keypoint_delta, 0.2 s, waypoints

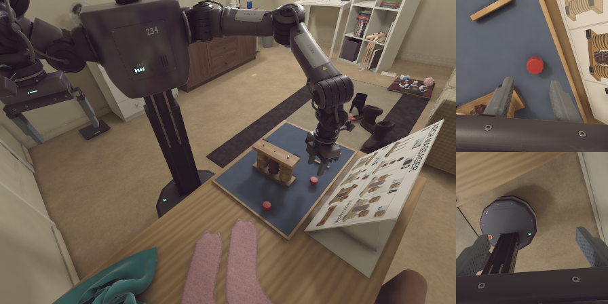R -404 265 397, 0 100 0, -90 0 -43, 110. L 256 558 496, -1 100 1, 27 1 -96, 46. Base. Camera 662, -6 68 73, 100 9 0

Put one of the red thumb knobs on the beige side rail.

R500500500501500501501500501 L505534498506500499500501497 B500500500
